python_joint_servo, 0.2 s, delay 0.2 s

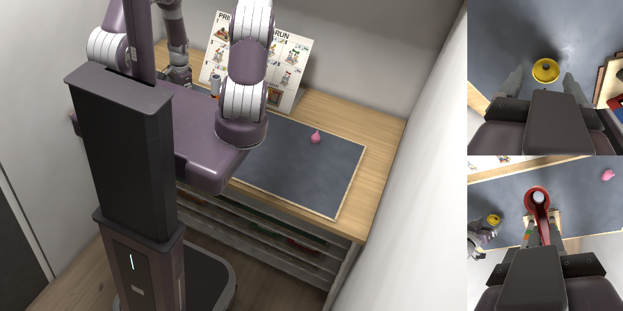R joints -20 30 27 78 -1 45 20, 482 -38 289, 0 -1 -100, 0 -100 1, 20. L joints 6 50 44 71 -1 15 -30, 442 232 68, 0 0 -100, -40 -92 0, 80. Torso joints 843. Base. Camera -679 -491 1111, 64 27 -72, 45 -89 6
right.servo_j([-0.348, 0.525, 0.467, 1.369, -0.010, 0.780, 0.352])
right.gripper.move(0.020)
left.servo_j([0.110, 0.866, 0.765, 1.243, -0.010, 0.268, -0.516])
left.gripper.move(0.080)
torso.move(0.843)
base.move(0.000, 0.000, 0.000)

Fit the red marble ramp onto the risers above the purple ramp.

right.servo_j([-0.375, 0.425, 0.458, 1.433, -0.009, 0.828, 0.919])
right.gripper.move(0.000)
